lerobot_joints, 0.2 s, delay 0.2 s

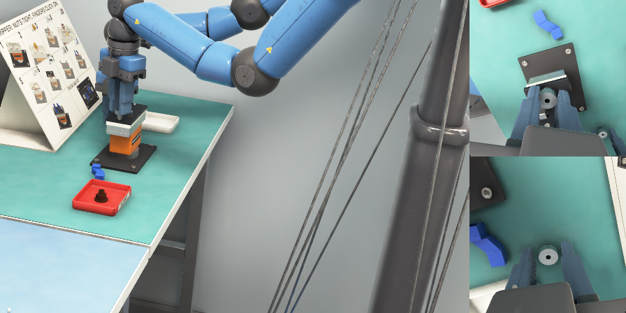R joints -7 38 41 0 -79 -75, 635 -151 887, 0 0 -100, 99 -14 0, 32. L joints -19 26 82 0 -109 81, 559 54 1002, 0 0 -100, 89 -46 0, 20. Torso joints 805. Base. Camera 120 1462 1541, 11 -91 -39, -98 -17 12
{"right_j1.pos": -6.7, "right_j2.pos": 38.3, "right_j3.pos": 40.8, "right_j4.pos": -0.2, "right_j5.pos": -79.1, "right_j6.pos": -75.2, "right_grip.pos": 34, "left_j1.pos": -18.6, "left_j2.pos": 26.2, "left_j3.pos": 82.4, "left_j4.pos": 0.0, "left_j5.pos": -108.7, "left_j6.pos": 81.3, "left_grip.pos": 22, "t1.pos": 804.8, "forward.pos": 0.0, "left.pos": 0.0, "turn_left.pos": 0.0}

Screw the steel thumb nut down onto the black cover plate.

{"right_j1.pos": -6.7, "right_j2.pos": 38.4, "right_j3.pos": 40.6, "right_j4.pos": -0.2, "right_j5.pos": -79.0, "right_j6.pos": -75.2, "right_grip.pos": 34, "left_j1.pos": -18.6, "left_j2.pos": 26.2, "left_j3.pos": 82.2, "left_j4.pos": -0.1, "left_j5.pos": -108.6, "left_j6.pos": 26.3, "left_grip.pos": 0, "t1.pos": 804.8, "forward.pos": 0.0, "left.pos": -0.1, "turn_left.pos": 0.0}
